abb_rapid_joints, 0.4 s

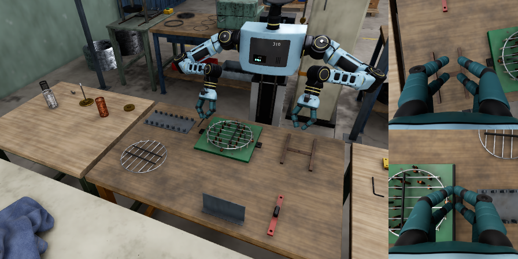R joints 37 59 -43 131 41 -88 149, 480 -225 115, 54 -3 -84, -5 -100 0, 0, tips 18 -5 131, 19 8 131, -19 11 131, -19 -8 131. L joints 49 62 -44 128 -121 84 -48, 492 213 165, 51 -12 -85, -22 -98 0, 14, tips 19 15 131, 19 -15 131, -19 -15 131, -19 15 131. Torso joints 710. Base. Camera 1482 167 871, -72 -32 -61, -37 93 -6
T_ROB_R: MoveAbsJ [37.3,58.8,-43.4,131.0,41.5,-87.7,148.6], vmax, fine, tool0;
T_ROB_R: g_MoveTo 0.0;
T_ROB_R: Set_thumb [18.5,-5.4,130.7];
T_ROB_R: Set_index [18.6,7.6,130.7];
T_ROB_R: Set_middle [-18.6,10.5,130.6];
T_ROB_R: Set_ring [-18.6,-8.1,131.0];
T_ROB_L: MoveAbsJ [48.6,61.8,-43.8,128.0,-121.5,84.1,-47.9], vmax, fine, tool0;
T_ROB_L: g_MoveTo 14.3;
T_ROB_L: Set_thumb [18.6,15.2,130.7];
T_ROB_L: Set_index [18.6,-15.3,131.1];
T_ROB_L: Set_middle [-18.6,-15.2,131.3];
T_ROB_L: Set_ring [-18.6,15.2,131.0];
Set_torso [709.6];
Set_base [0.0,0.0,0.0];

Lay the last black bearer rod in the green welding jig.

T_ROB_R: MoveAbsJ [44.8,39.1,-54.2,124.4,31.2,-97.7,153.9], vmax, fine, tool0;
T_ROB_R: Set_thumb [18.5,-3.1,130.0];
T_ROB_R: Set_index [18.6,4.0,129.1];
T_ROB_R: Set_middle [-18.6,6.3,128.9];
T_ROB_R: Set_ring [-18.6,-3.9,129.3];
T_ROB_L: MoveAbsJ [48.7,61.8,-43.7,128.1,-121.3,84.2,-47.9], vmax, fine, tool0;
T_ROB_L: g_MoveTo 14.0;
T_ROB_L: Set_thumb [18.6,15.6,130.7];
T_ROB_L: Set_index [18.6,-15.0,131.0];
T_ROB_L: Set_middle [-18.6,-15.1,131.4];
T_ROB_L: Set_ring [-18.6,14.6,130.9];
Set_torso [708.6];
Set_base [0.0,0.1,0.0];
